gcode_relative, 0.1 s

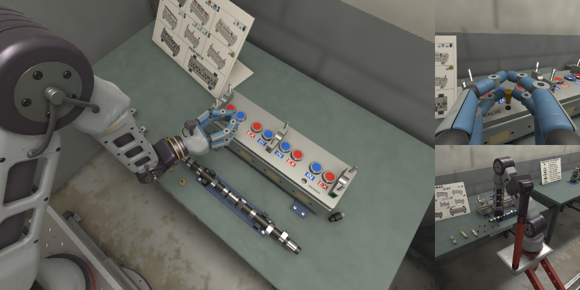R 845 -43 1053, 95 -30 -6, -30 -96 2, 0, tips 19 -7 146, 18 6 146, -18 15 147, -18 -13 147. Base. Camera 558 -249 1639, 32 28 -91, 65 -76 -1

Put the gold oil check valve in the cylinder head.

G91 G1 X-1.1 Y0.2 Z-3.0 A-0.7 B-0.9 C0.0 S0.0
